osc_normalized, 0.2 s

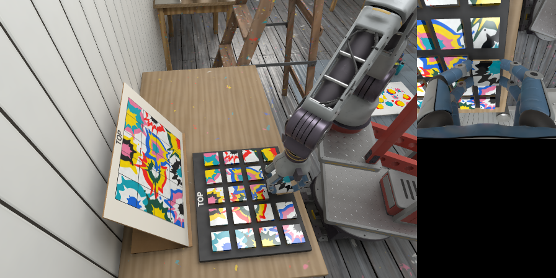R 550 394 69, 0 1 -100, -95 -30 0, 45, tips 19 -31 146, 18 30 146, -18 30 146, -18 -31 146. Camera 684 802 746, 14 -61 -78, -98 -22 -1

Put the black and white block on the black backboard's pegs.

[-0.001, 0.002, -0.047, 0.000, 0.000, 0.000, 0.52, 0.000, 0.000, 0.000, 0.000, 0.000, 0.000, 0.000, 0.000, 0.000, 0.000, 0.000, 0.000]
